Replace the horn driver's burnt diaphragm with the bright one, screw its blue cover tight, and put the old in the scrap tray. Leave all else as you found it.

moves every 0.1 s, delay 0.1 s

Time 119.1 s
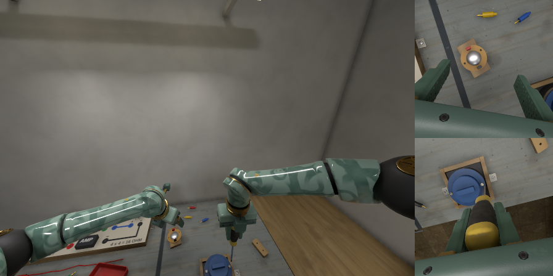C520 R524614326500600503600500505029e579529285 L469633348514591539593501464088e399580291

R539476515500525500500 L546510473
R547479518500527500500 L546510473
R551482520500527500500 L546509473
R547485519500523500500 L545509474
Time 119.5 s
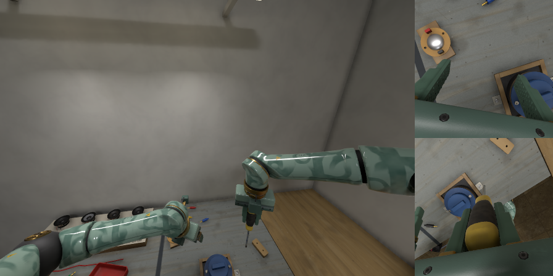C520 R542604333501600502595500468029e588525280 L488638336515591539593500465088e412588295

R540487516500519500500 L542510475
R529491511500514500500 L535510478
R518495506500509499500 L528508482
R508497503500505499500 L519505488
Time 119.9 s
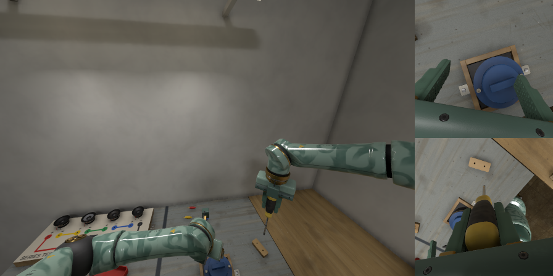C520 R557600339501600502583500444029e592525279 L505642326515591539593500464088e426593296

L512503492
L505502496
hold
L500499500
